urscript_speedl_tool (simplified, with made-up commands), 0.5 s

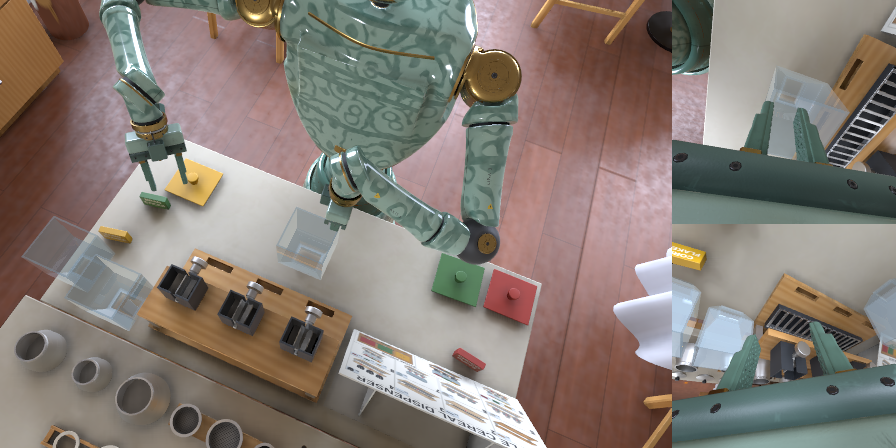R -305 915 523, 10 90 -43, 94 5 34, 56. L 69 945 455, -6 100 -2, -28 -3 -96, 24. Base. Camera 1153, 6 90 43, 100 -7 0

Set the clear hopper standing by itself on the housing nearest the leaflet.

right: speedl(in_tool([0.074, -0.020, -0.082, -0.24, 0.04, -0.34]), a=5)
right: rq_move(125)
left: speedl(in_tool([-0.085, -0.032, 0.053, 0.06, 0.11, 0.19]), a=5)
left: rq_move(199)
set_base([0.000, 0.000, 0.000])
